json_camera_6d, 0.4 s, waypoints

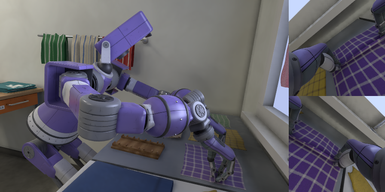R 239 254 606, -6 98 21, 96 12 -26, 0, tips 14 38 125, 21 51 126, 4 52 126, -12 47 122. L 290 220 779, -6 98 21, -96 -11 26, 0, tips 15 -38 125, 21 -51 126, 4 -51 125, -13 -47 122. Base. Camera 1157, 6 -98 -21
{"right": {"position": [0.239, 0.254, 0.606], "rotation": [0.277, -0.187, 0.942, 0.959, 0.119, -0.259], "gripper": 0.000, "thumb": [0.014, 0.038, 0.125], "index": [0.021, 0.051, 0.126], "middle": [0.004, 0.052, 0.126], "ring": [-0.012, 0.047, 0.122]}, "left": {"position": [0.290, 0.220, 0.779], "rotation": [-0.277, 0.188, -0.942, -0.959, -0.114, 0.259], "gripper": 0.000, "thumb": [0.015, -0.038, 0.125], "index": [0.021, -0.051, 0.126], "middle": [0.004, -0.051, 0.125], "ring": [-0.013, -0.047, 0.122]}, "base": [0.000, 0.000, 0.000]}

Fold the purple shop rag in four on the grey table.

{"right": {"position": [0.240, 0.236, 0.601], "rotation": [0.279, -0.185, 0.942, 0.958, 0.120, -0.260], "gripper": 0.000, "thumb": [0.019, 0.071, 0.110], "index": [0.019, 0.033, 0.118], "middle": [0.005, 0.043, 0.121], "ring": [-0.012, 0.046, 0.122]}, "left": {"position": [0.291, 0.202, 0.775], "rotation": [-0.278, 0.190, -0.942, -0.959, -0.117, 0.259], "gripper": 0.000, "thumb": [0.019, -0.071, 0.110], "index": [0.019, -0.032, 0.118], "middle": [0.005, -0.043, 0.122], "ring": [-0.013, -0.047, 0.122]}, "base": [0.000, 0.000, 0.000]}
